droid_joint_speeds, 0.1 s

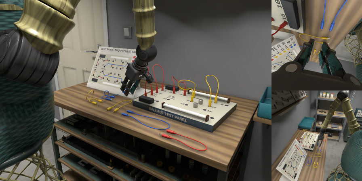R joints 150 10 1 136 62 -28 -153, 521 -122 125, 4 56 -83, -100 1 -4, 26. Torso joints 638. Base. Camera -120 -817 441, 67 67 -33, 70 -71 -2

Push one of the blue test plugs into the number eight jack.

[-0.15, 0.06, -0.02, -0.11, -0.33, -0.20, -0.16, 0.77, 0.001, 0.000, 0.000, 0.00]
